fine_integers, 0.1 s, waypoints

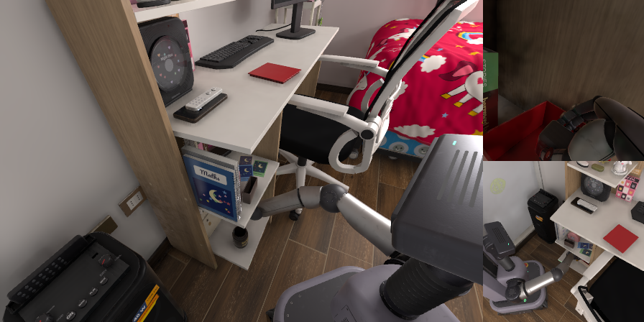R 637 160 77, 46 42 -79, 79 -60 14, 29, tips 14 16 105, 18 58 105, 3 57 105, -10 55 102. Camera 12 315 903, 71 -21 -67, -31 -95 -3
63722,15991,7689,-24986,-13161,-9486,2868,1357,1647,10451,1786,5835,10511,349,5714,10504,-1042,5510,10238

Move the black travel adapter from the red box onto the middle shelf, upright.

59963,10915,13689,-24148,-16221,-9035,1485,1442,4029,9755,1745,4482,10108,369,5125,10307,-1064,5076,10117
